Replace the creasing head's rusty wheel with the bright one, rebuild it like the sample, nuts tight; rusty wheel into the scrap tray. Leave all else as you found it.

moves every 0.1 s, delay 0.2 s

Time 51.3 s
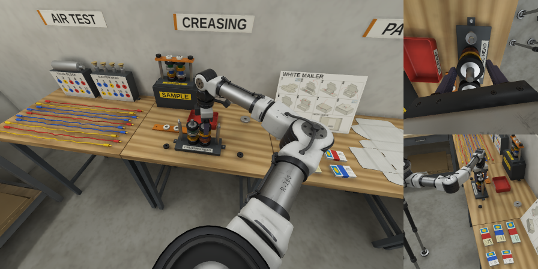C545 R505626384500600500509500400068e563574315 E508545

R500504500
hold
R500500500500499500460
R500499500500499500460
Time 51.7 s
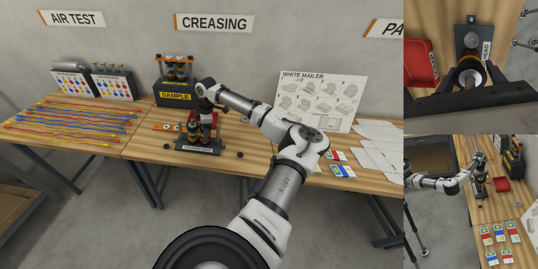C545 R505630384500600500509500400068e563575315 E508545

R500499500500500500460
hold
R500500500500500500460
R500500500500500500490
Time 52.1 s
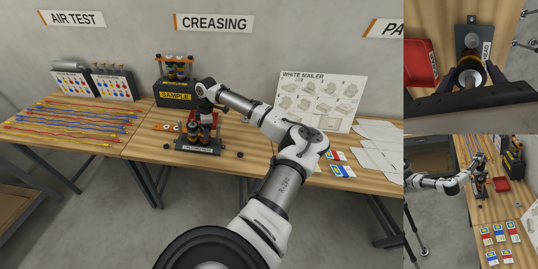C545 R505630384500600500509500400056e563575315 E508545

R500500500500500500490
R500500500500500500490
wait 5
R500491500e499490500
R500480500e499487500
R500468500e498483500
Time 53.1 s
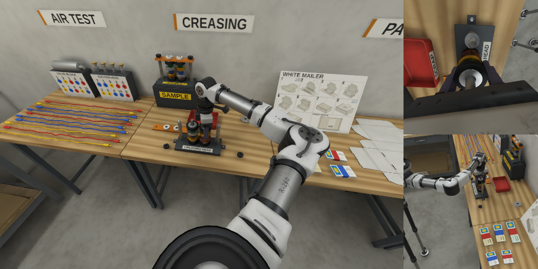C545 R505629384500600500509500400056e563574315 E508545

R500461500e497481500
R500460500
R502460500
R509466500500498499500
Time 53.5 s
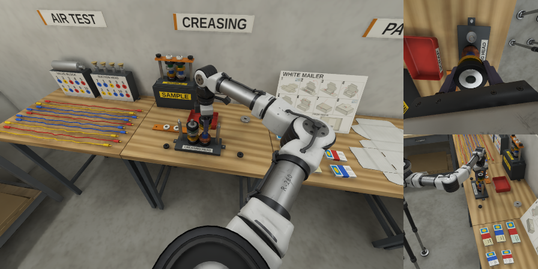C545 R505615384500600500509500400056e562567315 E508545

R520474500500496499500
R536485500500493500500e515494484
R548495499500490500500e520499480
R554505499500489500500e522505478
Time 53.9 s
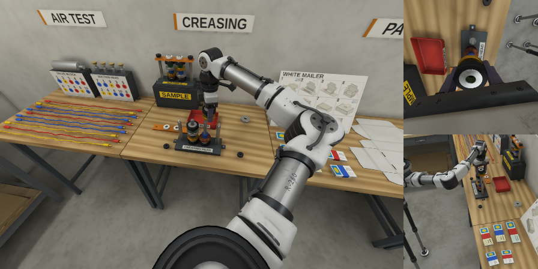C545 R513605384500600500515500401056e564563312 E508545

R551514499500488500500e521512479
R543528499500487500500e518518483
R533540499500485500500e515523486
R523548499500485500500e511526490
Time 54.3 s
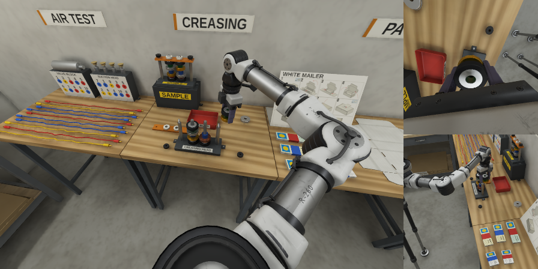C545 R533610383500600500531500405056e573567304 E508545

R517551499500487500500e508525492
R513552499500488499500e506526494
R512550500500489500500e504525495
R509544500500491500500e503521495
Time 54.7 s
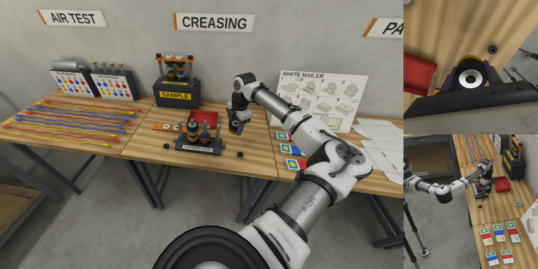C545 R542631383500600499549499413056e576578300 E508545

R507538499500494500500e502518496
R504528500501496500500
R502521499
R500513500
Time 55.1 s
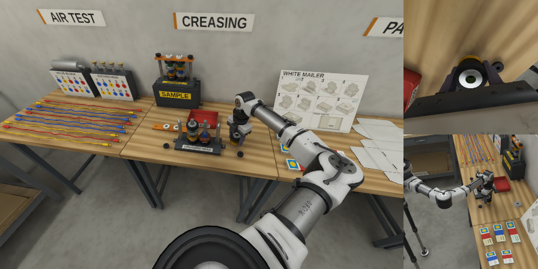C545 R545647383500600500558500418056e577585299 E508545

R500507500500500500512
hold
hold
hold
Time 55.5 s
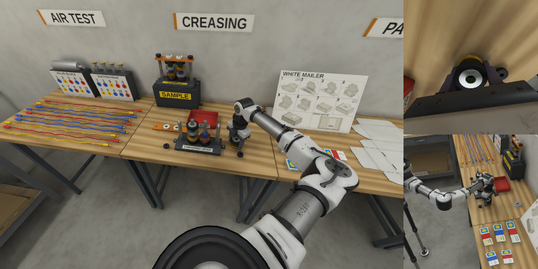C545 R545651383500600500558500419056e577588299 E508545

hold
hold
hold
hold
R500490500
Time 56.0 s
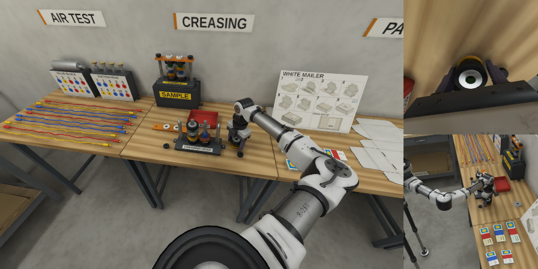C545 R545651383500600500558500419068e577588299 E508545

R500478500
R500462500
R498453500500499499469e501473501
R494451500504490495500
R490455500508480491500
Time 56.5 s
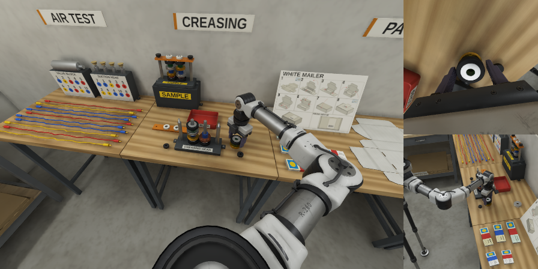C545 R545641383500600500558500419068e577581299 E508545

R487458500511474489500
R486457501513472489500e504474490
R483460500515472490500e506477486
R481465500515472492500e508484483
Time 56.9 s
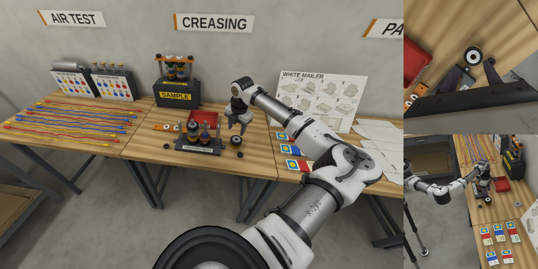C545 R540622383511599513578500438041e578571296 E508545

R475472500516472494500e508493484
R471478501516472496500
R464486501517472497500
R458493501517472499500
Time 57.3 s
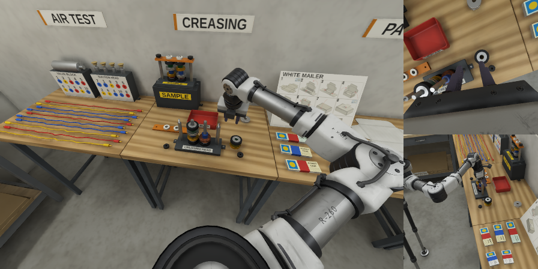C545 R532609383511591539596500473037e581567290 E508545

R455500501517473501500e506521492
R455503501516474503500
R463503500514478503500
R473502500510484503500
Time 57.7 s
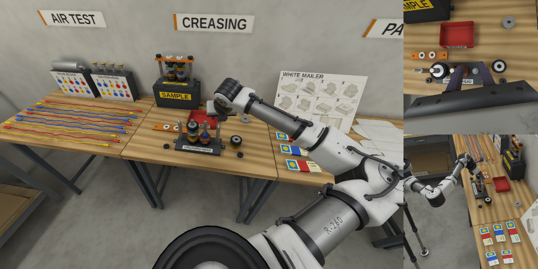C545 R515606384493579561599500512037e584574286 E508545

R486501500505491502500
R494501500
hold
hold
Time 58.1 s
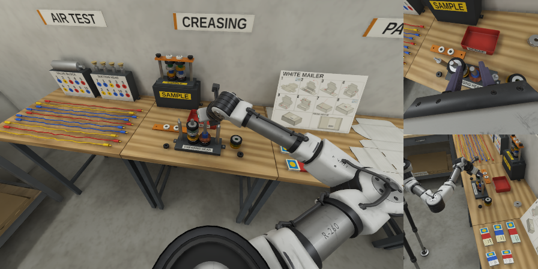C545 R505607384478571567595500531037e585580285 E508545

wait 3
R502508501
R503518501
R503530501501500500500
R501537500
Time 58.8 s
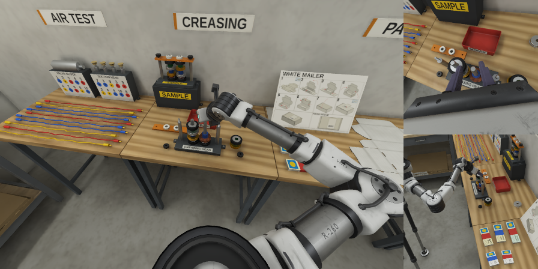C545 R506609385478571567595500531037e585582285 E508545

R500543500
R499544500
R500538499
R500527499
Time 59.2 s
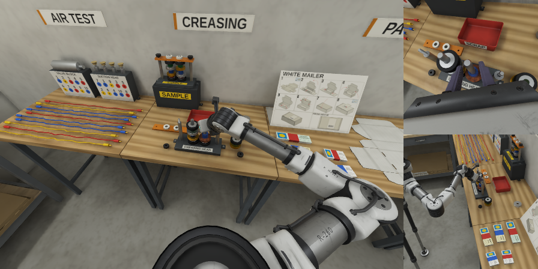C545 R506625385478570567595500531037e584592283 E508545

R500514500
R500506500
hold
R500500500500500500463
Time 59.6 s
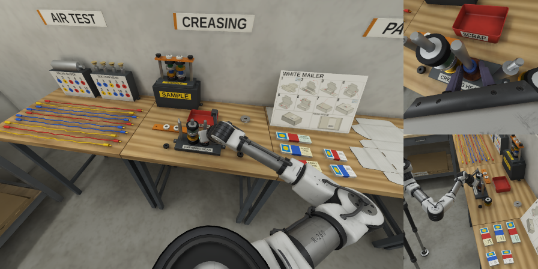C545 R506634385478570567595500531037e584597282 E508545

hold
hold
hold
hold
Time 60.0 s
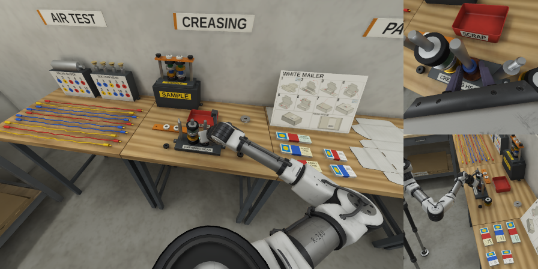C545 R506634385478570567595500531030e584597282 E508545

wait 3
R500490500
R500479500
R500469500
R501465500
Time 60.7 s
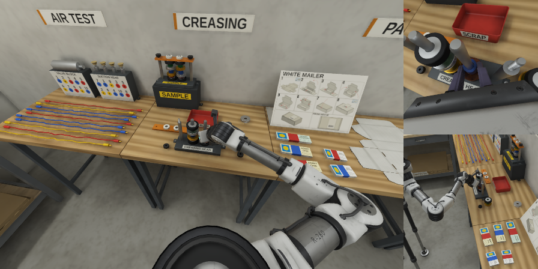C545 R506632385478570567595500531029e584594283 E508545

R500462500
R501462500
R501462500
R502465499
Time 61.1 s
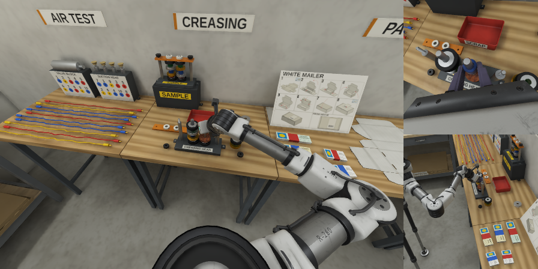C545 R506618385478571567595500531029e585585284 E508545

R506477492500501500500
R511492484500501500500
R519510475500502500500
R525522469500503500500
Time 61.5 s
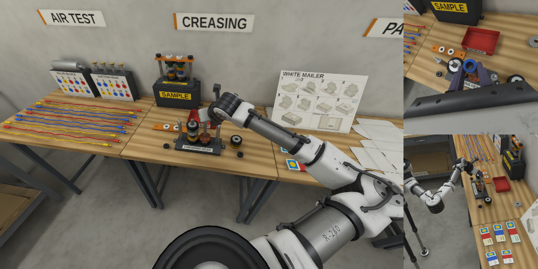C545 R508606383478570568595500531029e586580281 E508545

R528532468500503500500e513519451
R529536473499503500500e510520452
R530540481499503500500
R530544489500503500500
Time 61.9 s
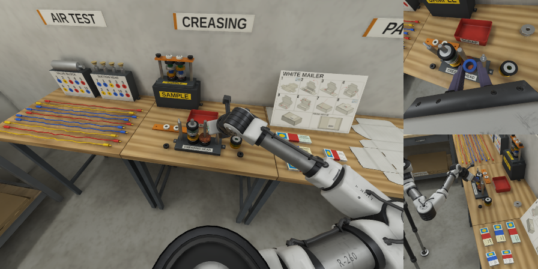C545 R518616371481570569596500527029e591588263 E508545

R529546496500503500500
R528545501500503500500
R523541502
R517536501500502500500
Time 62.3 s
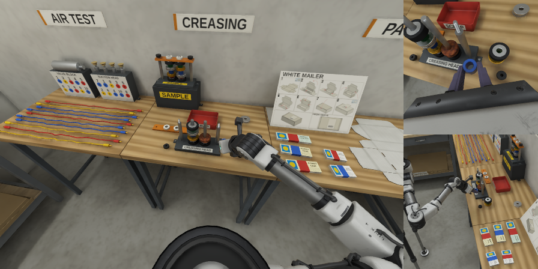C545 R530634366484570569597500523029e590599251 E508545

R510529500
R504522500
R501514500
R500507500500500500510
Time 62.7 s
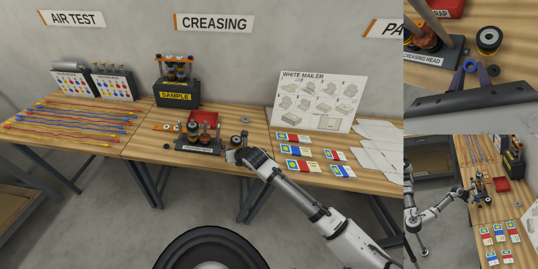C545 R536648367485570569598500521029e589605247 E508545

R500502500500500500508
hold
hold
hold
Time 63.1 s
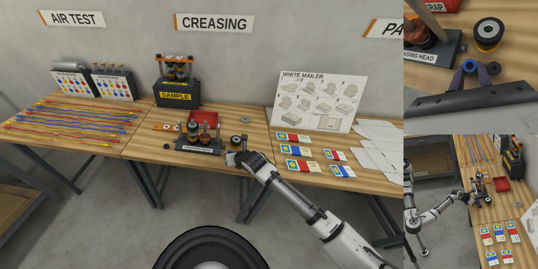C545 R536651367485570569598500521031e588606247 E508545

hold
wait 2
R500491500e501497501
R499481500500500500523e502492502
R494475501
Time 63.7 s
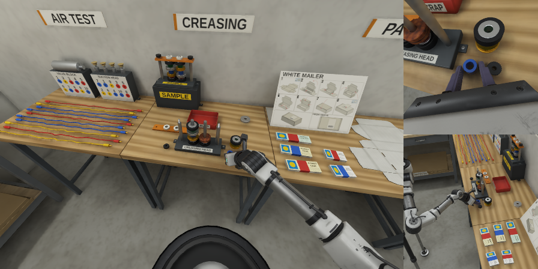C545 R536650367485571569598500521037e589606247 E508545

R486475501500502500500
R471482503500504500500
R458489505500505500500
R451494506500506500500
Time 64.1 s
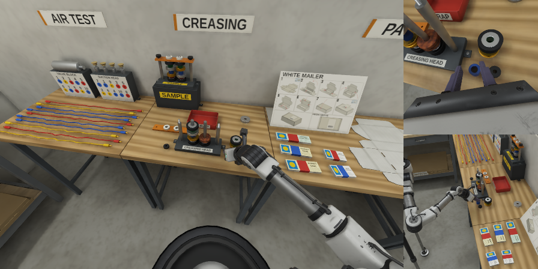C545 R532641367487570570598500519054e589603252 E508545

R451495506500506500500
R460496507500505500500
R471498511500504500500
R484500515
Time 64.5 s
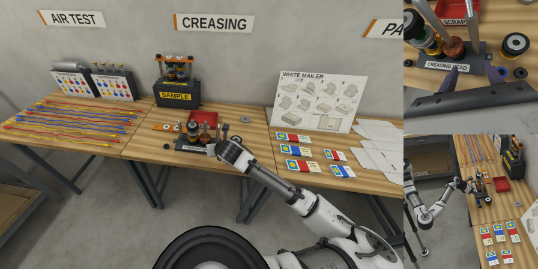C545 R513638370492571570599500511060e585608272 E508545

R493502516
R499501511
R500500505
R500500501
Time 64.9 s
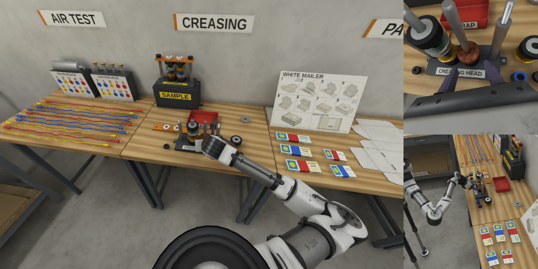C545 R507638376494571571600500509060e582609280 E508545

hold
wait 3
R499504504
R499508509
R499508512e495506507
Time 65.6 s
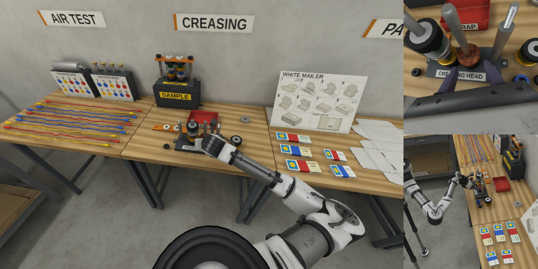C545 R507638376494571571600500509060e581609280 E508545

R499505511e495505507
R499502507
hold
hold
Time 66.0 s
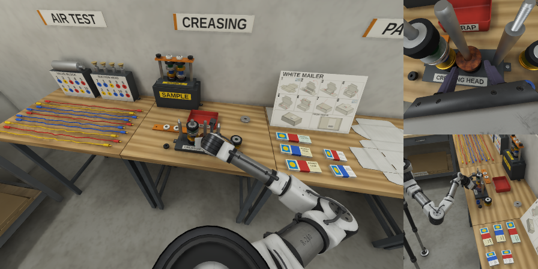C545 R507641381494571570600500509060e580610283 E508545

R499500500500500500489
hold
R500500500
hold
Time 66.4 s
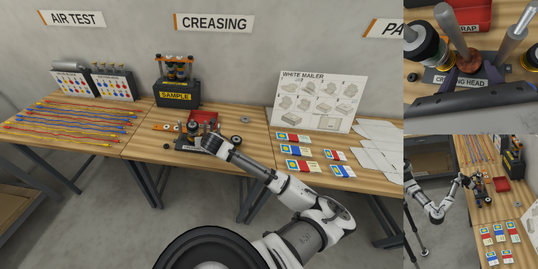C545 R507641381494571570600500509055e580610283 E508545

hold
hold
R500499501500493500495
R501499502500487500500
R502499502501484500500
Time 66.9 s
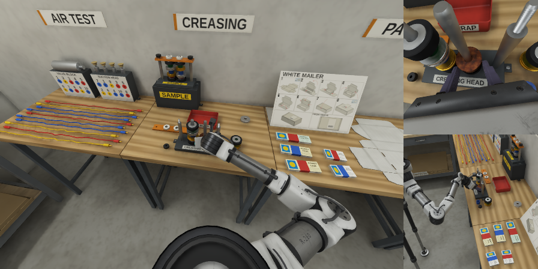C545 R507641381494571570600500509053e580610282 E508545

R502500502501485500500
R501500502501489500500
R500500502500495500510
R499500502500498500507
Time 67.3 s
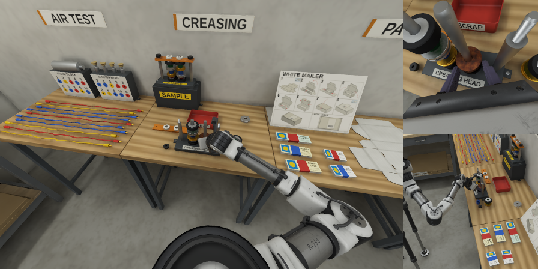C545 R507641381479571567596500530053e584605278 E508545

hold
R499500502501500500500
hold
R500499502
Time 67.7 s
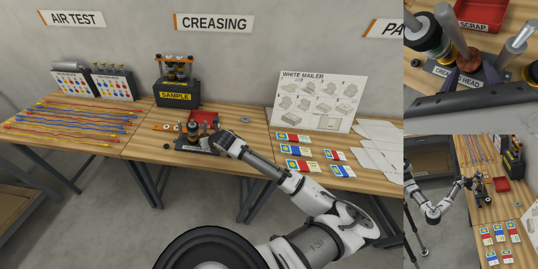C545 R507641381477571567595500532061e584604278 E508545

R499498504
R498498505
R498498505500501500500
hold
